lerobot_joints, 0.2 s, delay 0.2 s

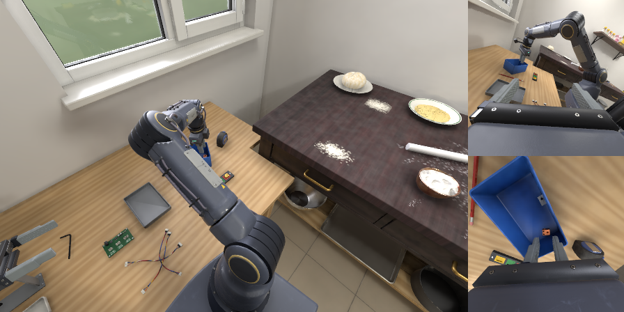R joints -5 64 -73 72 46 63 94, 512 -486 780, -2 -7 -100, 48 -87 6, 26. L joints 14 45 7 88 54 87 70, 471 67 956, -23 -97 -7, -91 18 37, 110. Torso joints 428. Camera 20 -63 1439, 39 -53 -75, -81 -59 0
{"right_j1.pos": -5.1, "right_j2.pos": 63.7, "right_j3.pos": -72.9, "right_j4.pos": 71.6, "right_j5.pos": 45.8, "right_j6.pos": 63.2, "right_j7.pos": 94.4, "right_grip.pos": 24, "left_j1.pos": 14.2, "left_j2.pos": 45.4, "left_j3.pos": 6.5, "left_j4.pos": 88.5, "left_j5.pos": 53.6, "left_j6.pos": 86.9, "left_j7.pos": 69.9, "left_grip.pos": 100, "t1.pos": 427.9}

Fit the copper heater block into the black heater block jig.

{"right_j1.pos": -1.5, "right_j2.pos": 68.6, "right_j3.pos": -70.2, "right_j4.pos": 70.6, "right_j5.pos": 49.3, "right_j6.pos": 59.6, "right_j7.pos": 93.1, "right_grip.pos": 24, "left_j1.pos": 14.2, "left_j2.pos": 45.4, "left_j3.pos": 6.5, "left_j4.pos": 88.5, "left_j5.pos": 53.6, "left_j6.pos": 86.9, "left_j7.pos": 69.9, "left_grip.pos": 100, "t1.pos": 428.4}
